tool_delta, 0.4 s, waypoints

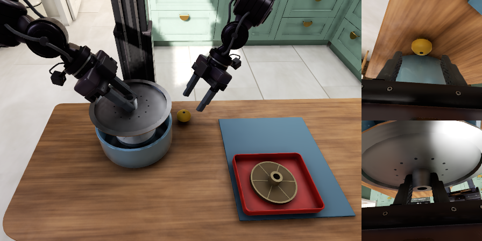R -116 378 403, 64 77 -2, 4 0 100, 29. L 47 460 500, -47 84 -28, 51 0 -86, 65. Base. Camera 530, 1 74 67, 100 -2 0

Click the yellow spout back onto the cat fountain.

R505500505500500500471 L500500509500500500497 B500500500
